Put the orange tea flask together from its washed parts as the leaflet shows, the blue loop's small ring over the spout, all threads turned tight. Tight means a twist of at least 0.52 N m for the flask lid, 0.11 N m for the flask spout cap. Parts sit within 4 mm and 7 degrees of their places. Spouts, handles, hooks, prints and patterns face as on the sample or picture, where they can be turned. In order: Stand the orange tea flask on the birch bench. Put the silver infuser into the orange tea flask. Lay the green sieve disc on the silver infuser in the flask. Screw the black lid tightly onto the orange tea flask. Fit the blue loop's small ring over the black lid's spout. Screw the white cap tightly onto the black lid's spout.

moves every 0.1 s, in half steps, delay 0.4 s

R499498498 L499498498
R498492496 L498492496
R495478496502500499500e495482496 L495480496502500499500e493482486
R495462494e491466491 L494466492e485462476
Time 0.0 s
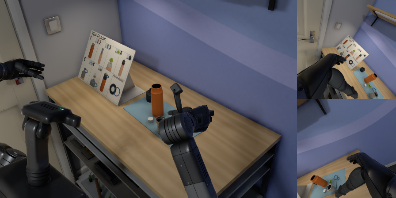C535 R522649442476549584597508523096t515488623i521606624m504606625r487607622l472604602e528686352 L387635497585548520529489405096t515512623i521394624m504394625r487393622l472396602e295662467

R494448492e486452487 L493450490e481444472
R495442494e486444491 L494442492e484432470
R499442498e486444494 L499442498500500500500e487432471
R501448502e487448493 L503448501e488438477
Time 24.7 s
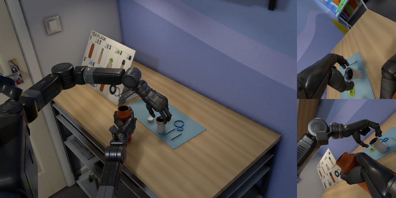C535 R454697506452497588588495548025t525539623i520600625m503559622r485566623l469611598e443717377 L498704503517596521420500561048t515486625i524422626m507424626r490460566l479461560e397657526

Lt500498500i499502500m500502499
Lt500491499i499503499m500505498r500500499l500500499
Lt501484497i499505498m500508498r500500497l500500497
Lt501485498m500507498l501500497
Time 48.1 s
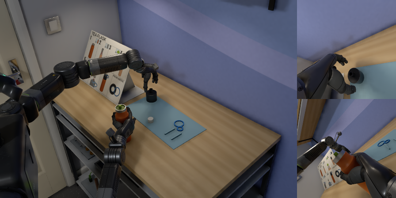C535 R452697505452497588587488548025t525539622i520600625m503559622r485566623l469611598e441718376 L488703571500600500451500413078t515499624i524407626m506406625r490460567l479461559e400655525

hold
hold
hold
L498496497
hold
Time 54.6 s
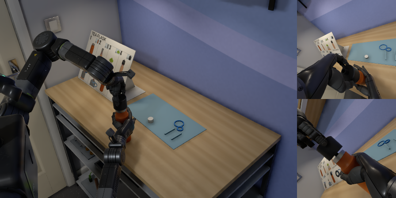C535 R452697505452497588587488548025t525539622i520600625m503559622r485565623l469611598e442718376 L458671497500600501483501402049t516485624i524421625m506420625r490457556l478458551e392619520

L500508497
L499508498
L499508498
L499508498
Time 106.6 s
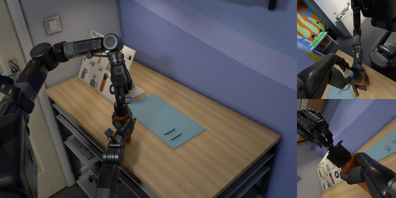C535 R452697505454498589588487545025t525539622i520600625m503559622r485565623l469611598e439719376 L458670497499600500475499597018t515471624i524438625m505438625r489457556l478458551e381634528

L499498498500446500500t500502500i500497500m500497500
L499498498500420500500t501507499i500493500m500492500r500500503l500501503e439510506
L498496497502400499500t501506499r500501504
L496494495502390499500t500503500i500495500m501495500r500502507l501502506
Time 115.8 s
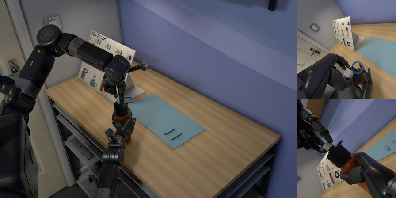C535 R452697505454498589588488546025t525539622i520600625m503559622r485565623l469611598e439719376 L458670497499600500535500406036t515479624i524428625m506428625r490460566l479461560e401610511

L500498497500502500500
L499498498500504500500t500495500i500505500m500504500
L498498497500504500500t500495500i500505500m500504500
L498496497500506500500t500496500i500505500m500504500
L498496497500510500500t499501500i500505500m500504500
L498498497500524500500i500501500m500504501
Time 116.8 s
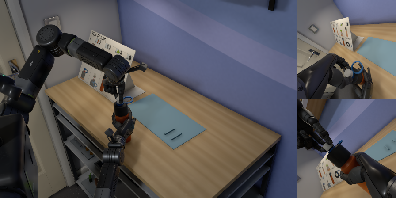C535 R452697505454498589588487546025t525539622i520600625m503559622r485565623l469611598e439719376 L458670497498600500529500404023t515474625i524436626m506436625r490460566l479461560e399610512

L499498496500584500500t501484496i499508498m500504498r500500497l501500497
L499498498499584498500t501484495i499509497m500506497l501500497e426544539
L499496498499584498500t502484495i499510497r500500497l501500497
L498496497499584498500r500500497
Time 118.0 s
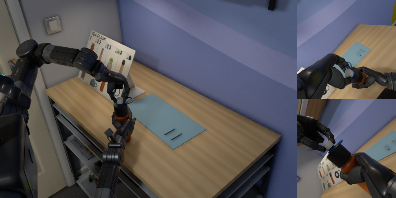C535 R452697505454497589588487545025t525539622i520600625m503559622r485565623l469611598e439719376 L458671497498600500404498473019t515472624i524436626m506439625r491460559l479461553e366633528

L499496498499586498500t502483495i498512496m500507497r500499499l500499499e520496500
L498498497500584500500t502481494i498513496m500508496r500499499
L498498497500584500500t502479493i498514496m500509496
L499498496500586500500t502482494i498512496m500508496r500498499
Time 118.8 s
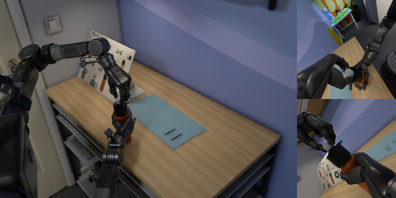C535 R452697505454498589588487545025t525539623i520600625m503559622r485565623l469611598e438719376 L458671498499600500436499577018t515471624i524436626m506439625r490458556l478458551e373635529

hold
L496496498500502500500t502482494i498511496m500507496
L498496497t503480494i497512496
Lt503478492i497513495m499509496
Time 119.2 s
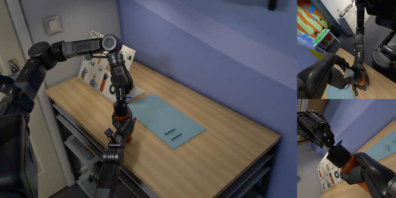C535 R452697505454498589588487545025t525539623i520600625m503559622r485565623l469611598e439719376 L458671497499600500473500596019t515472624i525437626m506439625r490457556l478458551e381633528

Lt502489497i499507498m500505498
L498496497502496499500t500501500i501500500m500500501
L498496497502492499500i501499500m500499500
L498496497500484500500t500501500i500498500m500498500
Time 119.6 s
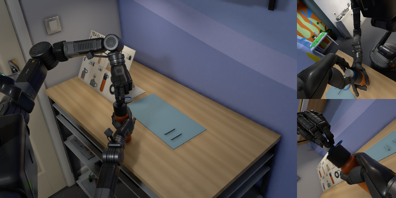C535 R452697505454498589588487545025t525539623i520600625m503559622r485565623l469611598e439719376 L458671497499600499475500597018t515472624i524437626m506439625r490457556l478458551e381633527

L498498497501472502500t501502500i500498500m500498499
L499498498501456502500t501503500i500497500m500498500
L499496498503434500500t501507500i500492500m500490500r500502504l501502502
L497496500502408499500t500505500i499493500m500489500l501503503
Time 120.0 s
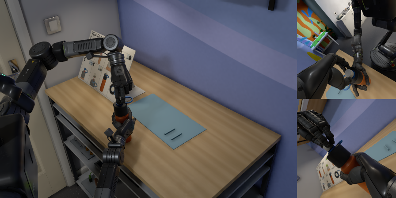C535 R452697505454498589588487545025t525539623i520600625m503559622r485565623l469611598e439719376 L458671497499600500472500596022t514474624i525435626m506438626r490457556l478458551e380633528

L496496498502394499500t500502500i499496500m500493500r500502507l500502505e430512503
L498494497502392499500m500499500r500500504
L501492494500396500500r500500504l500500502
L501496494500400500500l501500502
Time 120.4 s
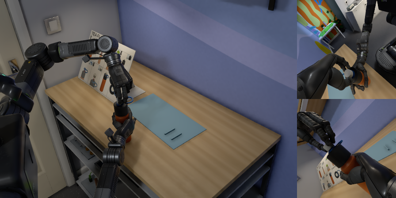C535 R452697505454498589588487545025t525539622i520600625m503559622r485565623l469611598e439719376 L458671498498600500441499580033t515478624i525430626m506431625r490458558l479460552e371636529

L500498497500398500500r500500502
L500498497503394500500r500500502l500500502
L500496497503390500500l500500502
L502498496503388500500r500501501
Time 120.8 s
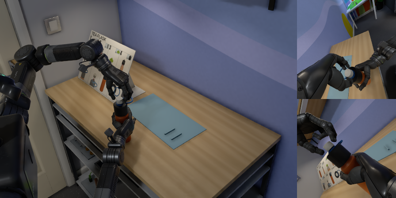C535 R452697505454498589588487546025t525539622i520600625m503559622r485565623l469611598e439719376 L458670497498600500402498521037t515479624i524427626m506427625r490459563l478461556e364636529

L503498498500384500500
L502498499500382500500e592428460
L500498497501382502500e594426448
L499500498502384503500
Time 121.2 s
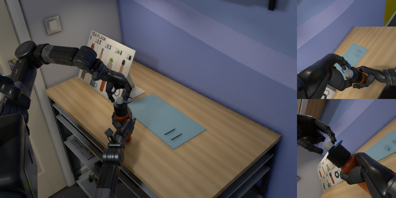C535 R452697505454498589588487546025t525539622i520600625m503559622r485565623l469611598e439719376 L458670497499600500413499451037t515479624i524427626m506427625r490459565l479461559e372627526

L499500498502384503500e588460448
L500500497501404502500
L499500496503432500500
L498500497500462500500
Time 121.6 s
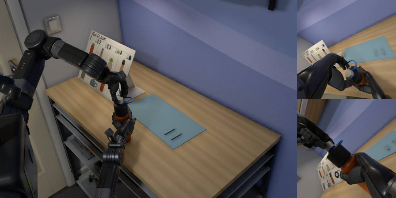C535 R452697505454498589588488546025t525539623i520600625m503559622r485565623l469611598e439719376 L458670497499600499474499404037t515479624i524427626m506427625r490460566l479461559e390614517

hold
L498498497500498500500
hold
hold
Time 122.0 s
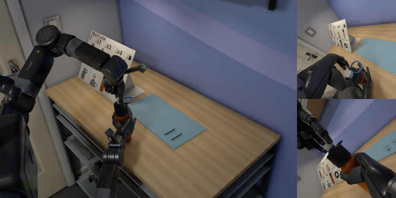C535 R452697505454498589588488546025t525539622i520600625m503559622r485565623l469611598e439719376 L458671497499600500532500405037t515479624i524427626m506427625r490460566l479461559e401611511

hold
L499496498t500496500i500506500m500505500
L499496498500502500500t500495500i500507500
Lt500495500i500507500m500505500
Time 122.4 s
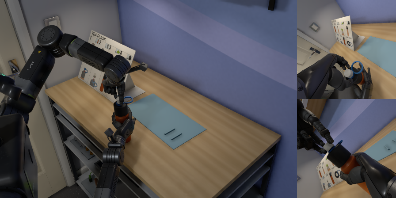C535 R452697505454498589588487546025t525539622i520600625m503559622r485565623l469611598e439719376 L458671497499600500535500406037t515479624i524427626m506427625r490460566l479461559e401611511

L499498496500504500500t500496500i500507499m500505500
L498498497500506500500t500496500i500507499m500505500
L498498497500512500500t500499500i500502500m500505500
L499496498500524500500t500501500m500505500
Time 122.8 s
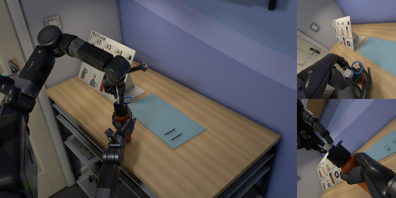C535 R452697505454498589588488546025t525539622i520600625m503559622r485565623l469611598e439719376 L458671497499600500534500406028t515475624i524433626m506432625r490460566l479461559e401611511

L499498498500538500500t500497499i499502499m500501499e473500513
L498498497499558498500t500488497i499507498m500503498r500500499l500500499
L498498497499574498500t501481495i498510497m500506497r500500497l501500497
L499496496499582498500
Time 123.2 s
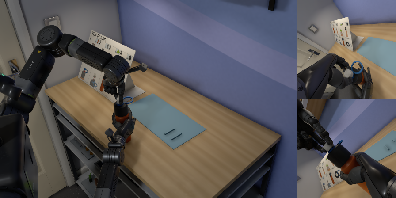C535 R452697505454498589588487545025t525539622i520600625m503559622r485565623l469611598e439719376 L458671497498600500528500404022t515474625i524436626m506437626r490460566l479461559e399611512

L500496497500584500500i498510497m500507497r500500497l501499497e431532538
L499496496500584500500r500500497l501500497
L498498497500586500500t501483495i499511497l500500498
L498498497499584498500r500500497l500500498
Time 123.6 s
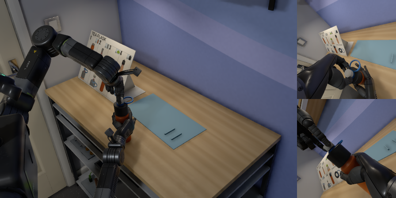C535 R452697505454498589588488546025t525539622i520600625m503559622r485565623l469611598e439719376 L458671497499600499487499401019t516472624i524437626m506438625r490460564l479461557e390614518

L499498498499584498500t501481494i498512496m500508497r499500497l500500498e428556527
L499496498499584498500t501479493m500509496l500499498
L499496496500586500500i497513495r500499498
L499498496500584500500t501478493l500499499
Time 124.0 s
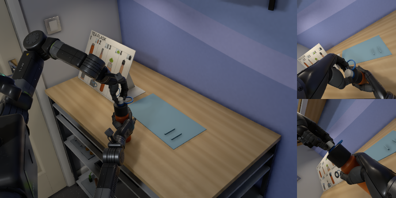C535 R452697505454498589588487545025t525539622i520600625m503559622r485565623l469611598e439719376 L458671497498600500434499425019t516472624i524437626m506438625r491460561l479461554e376624525

L499498498500584500500t502478493l500499499
L499498498500584500500r499499499
L499496498500586500500l500499499
L500496497499586498500e506502501
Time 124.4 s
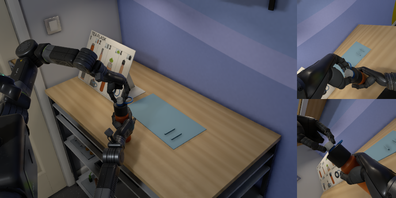C535 R452697505454498589588487545025t525539623i520600625m503559622r485565623l469611598e439719376 L458671497499600500404499473019t515471624i524438626m506438625r490460558l479460552e366633528

L499496498499586498500r500499499
L499496498500586500500
L499498496500586500500
L499498496500584500500
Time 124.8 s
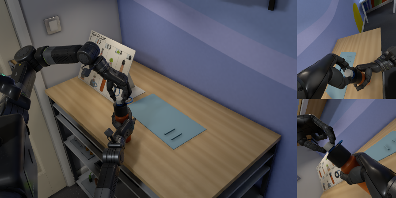C535 R452697505454498589588487545025t525539623i520600625m503559622r485565623l469611598e439719376 L458671497498600500405498530019t515471624i524438625m506438625r490459557l478459551e365637529

L499498496499582498500
L498496497500566500500e550488492
L498496497500548500500
L498496497500526500500
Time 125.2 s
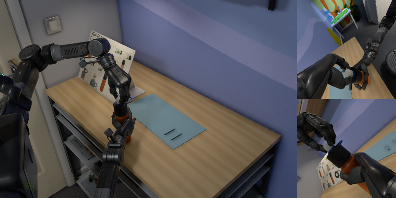C535 R452697505454498589588487545025t525539623i520600625m503559622r485565623l469611598e439719376 L458671497499600500437499578019t515471624i524438625m506438625r490458556l478458551e373636529

hold
hold
hold
hold
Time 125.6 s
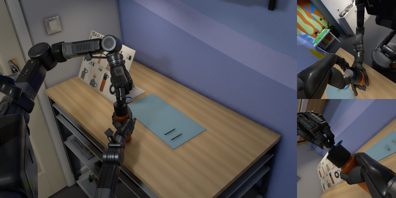C535 R452697505454498589588487545025t525539623i520600625m503559622r485565623l469611598e439719376 L458671497499600500473500596019t515471624i524438625m506438625r490458556l478458551e381634528

L498496497500498500500t502483495i498510497m499507497r500499500
L498496497500494500500t501494499i499503499m500502499
L498496497500488500500t500501500i500499500m500499500r500501500
L498496497501480502500t500501500i500499500m501499500r500501500
L499496498501466502500t500502500i500498500m500498500
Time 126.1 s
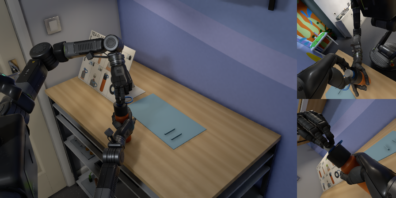C535 R452697505454498589588487545025t525539623i520600625m503559622r485565623l469611598e439719376 L458671497499600500475500597019t515471624i524438625m506438625r490458556l478458551e381634528

L499496498502446499500t501502500i500498500m500498500e454504505
L499496498502420499500t501505500i500493500m500494500r500500501l500501501
L498496497502400499500t501505500i500493500m500493500r500502503
L498496497500392500500t500503500r500501506l501502505
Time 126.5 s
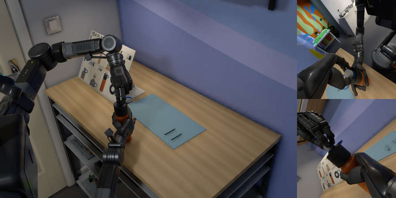C535 R452697505454498589588487545025t525539623i520600625m503559622r485565623l469611598e439719376 L458671497498600500462499592024t514474624i524435626m507435625r490458556l478458551e378635528

L499494496500392500500t500501500l501501504
L499494496500394500500r500500503l501502504e478492497
L500496497503394500500r500500502l500500504
L500496497503392500500r500500502
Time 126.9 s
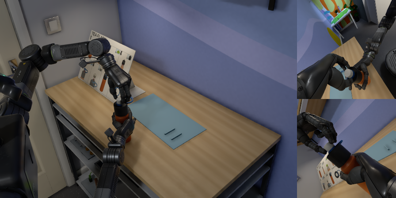C535 R452697505454498589588487546025t525539622i520600625m503559622r485565623l469611598e439719376 L458671498498600500415499553035t515479624i524428626m506428625r490460559l478460553e366637529

L500498497502390499500r500500502e540450487
L502498496502386499500r500500502l500500501
L502498499500384500500r500500502e577424469
L502498499501384502500
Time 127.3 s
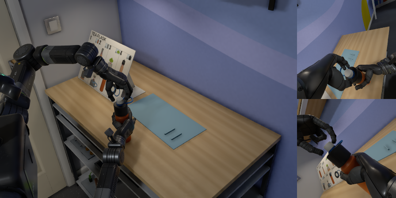C535 R452697505454498589588487546025t525539623i520600625m503559622r485565623l469611598e439719376 L458671497498600500401498484036t515479624i524428626m506428625r490460563l478461558e365633528

L502498499501384502500e595428450
L500498497501384502500
L500500497501382502500
L499500496501398502500e577476456
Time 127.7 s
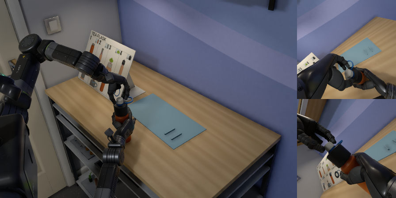C535 R452697505454498589588487546025t525539622i520600625m503559622r485565623l469611598e439719376 L458671497499600499441499419036t515479624i524428626m506428625r490460566l478461559e379620523

L499500496501424502500
L498498497501454502500
hold
L499498498500494500500
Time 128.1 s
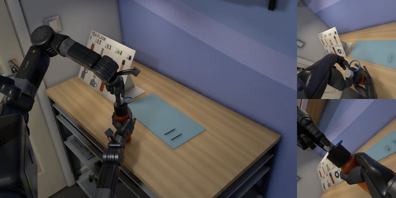C535 R452697505454497589588488546025t525539622i520600625m503559622r485565623l469611598e439719376 L458671497499600499514499401036t515479624i524428626m506428625r490460566l478461559e397611513

hold
hold
hold
L498498497500502500500t500495500i499506500m500505500
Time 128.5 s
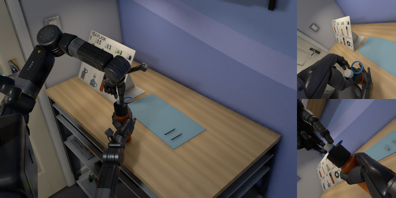C535 R452697505454498589588487546025t525539622i520600625m503559622r485565623l469611598e439719376 L458671497499600500534500406036t515479624i524428626m506428625r490460566l478461559e401610511

L499498498
L499498498502504499500t500495500i500507500m500505500
L499498498502504499500t500495500i500506500m500505500
L498498497500506500500i500506500m500505500
L498496497500510500500t500501500i500507500m500505500
L500496497500524500500t500498499i500503499m500501499
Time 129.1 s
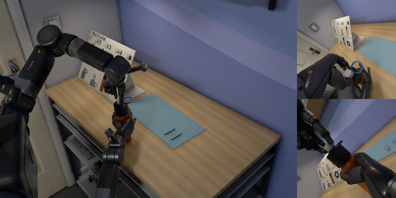C535 R452697505454498589588488546025t525539622i520600625m503559622r485565623l469611598e439719376 L458671498499600499534500406027t515475624i523433626m506432625r490460566l478461559e401610511

L499498498500540500500t501488497i499505498m500503498r500500499l501500499
L498498497500558500500t501478494i498508497m500506497r500500497l501500497e457506523
L498496497499574498500t502475492i498511496m499509496
L498496497499582498500i498512495r500500497
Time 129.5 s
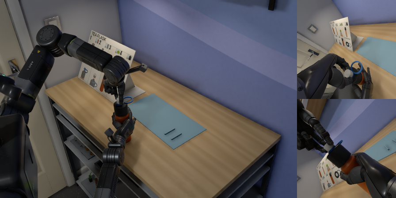C535 R452697505454498589588487545025t525539622i520600625m503559622r485565623l469611598e439719376 L458671498499600500528500404022t515475625i524438627m506437626r490460566l478461559e399610512

L499496498499584498500t500484496i498510497m500507498r500500497l501500498
L499496498500584500500t500482495i498511497m500508498l501499498e428540537
L499496496500584500500t501480494i498512497m500509497r500500497l500499498
L499498496500584500500t501481494i498511496m500508497r500500497l500500498
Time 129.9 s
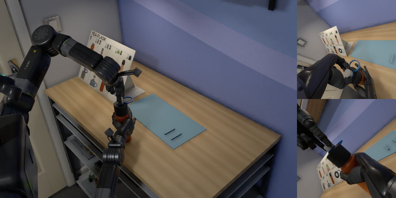C535 R452697505454498589588487546025t525539622i520600625m503559622r485565623l469611598e439719376 L458671498499600500486499401019t516471624i524438626m506437625r490460563l479461557e389614518

L498498497500584500500t501479493i498512496m500509496l500500498
L499498498499584498500t501477492i498513495m500510496r500499498l500499498
L499498498499582498500e444550515
L499496498500566500500r499499498l500499499
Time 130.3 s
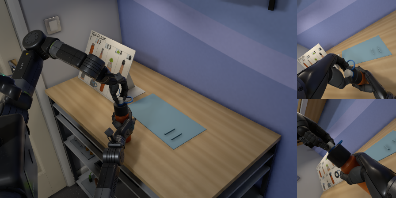C535 R452697505454498589588487546025t525539622i520600625m503559622r485565623l469611598e439719376 L458671497499600500434499425019t516471624i524438626m506437625r490460560l479460554e376623525

L499496498500546500500r499499499l500499499
L500496497500524500500t500480494i498511497m499508497
Lt500484495i498509497m499507497r500499499
L500496497500502500500r500499499
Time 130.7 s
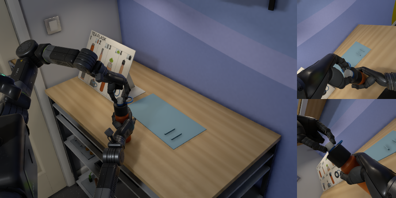C535 R452697505454498589588488546025t525539622i520600625m503559622r485565623l469611598e439719376 L458671498499600500404499472019t515471624i524438626m506437625r490459558l479459552e366632528

Lr500499499
hold
L499498498500504500500
L499498498500512500500
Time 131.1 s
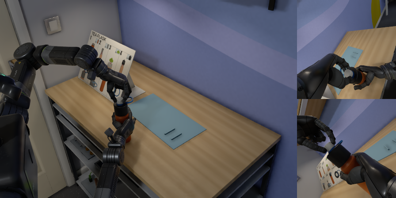C535 R452697505454498589588488546025t525539622i520600625m503559622r485565623l469611598e439719376 L458671497499600500401499487019t515472624i524438626m506437625r490458556l478458551e365634528

L498496497500520500500
L498496497500528500500
L500496497500534500500
L500496497500536500500
L500498497500536500500
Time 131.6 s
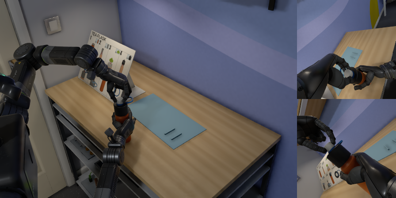C535 R452697505454498589588488546025t525539622i520600625m503559622r485565623l469611598e439719376 L458671498499600500400499492019t515472624i524438626m506437625r490457556l478458551e364635529

L499496498500534500500
L499496498500534500500
L499498498500536500500
L500498497499536498500
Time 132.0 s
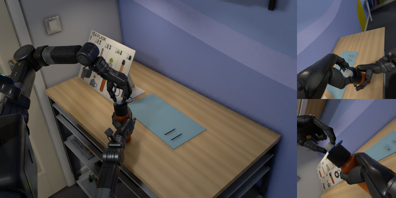C535 R452697505454498589588488546025t525539622i520600625m503559622r485565623l469611598e439719376 L458672498499600500401499515019t515472624i524438626m506437625r490457556l478458551e364637529

L500496497500536500500
L499496498500534500500e512494499
L499496498500536500500t499484495m501506498
L500496497500536500500
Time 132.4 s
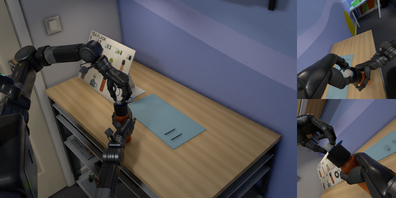C535 R452697505454498589588488546025t525539622i520600625m503559622r485565623l469611598e439719376 L458672498499600500408499538019t515472624i524438626m506437625r490457556l478458551e365637529

L499498496500536500500
L499498496500536500500t498482494i499511496m500507497
L498496497500536500500t497479493i498512496m499508497
L499496498500536500500t497477492i498514495m499509496
